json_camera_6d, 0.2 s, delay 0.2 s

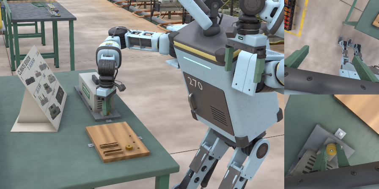R -161 75 1771, -4 93 37, -35 33 -88, 23. L 297 -65 1165, -3 93 36, -51 -33 80, 110. Base. Camera 754, 4 -93 -36
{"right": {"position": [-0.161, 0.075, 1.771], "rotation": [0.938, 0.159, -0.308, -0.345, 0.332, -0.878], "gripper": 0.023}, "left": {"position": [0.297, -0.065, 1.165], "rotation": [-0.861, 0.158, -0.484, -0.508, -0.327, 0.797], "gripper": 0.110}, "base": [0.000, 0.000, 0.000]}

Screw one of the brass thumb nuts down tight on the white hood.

{"right": {"position": [-0.160, 0.075, 1.771], "rotation": [0.808, 0.244, -0.536, -0.588, 0.276, -0.761], "gripper": 0.013}, "left": {"position": [0.298, -0.065, 1.165], "rotation": [-0.861, 0.158, -0.484, -0.508, -0.327, 0.797], "gripper": 0.110}, "base": [0.000, 0.000, 0.000]}
